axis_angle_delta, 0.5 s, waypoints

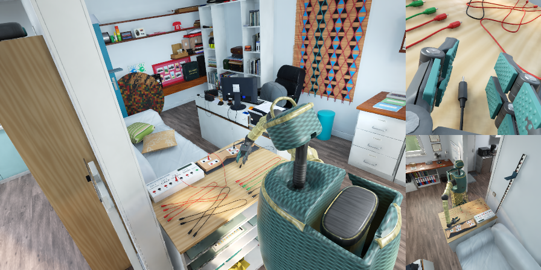R 740 -452 879, -29 91 -31, 95 31 1, 44. Base. Camera -257 654 1954, 69 -54 -48, -66 -74 -13

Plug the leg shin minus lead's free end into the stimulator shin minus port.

position: 0.0 0.1 -3.1; rotation: 0.21 -0.04 -0.98 2.7; gripper: 2.8
base: 0.0 0.0 0.0
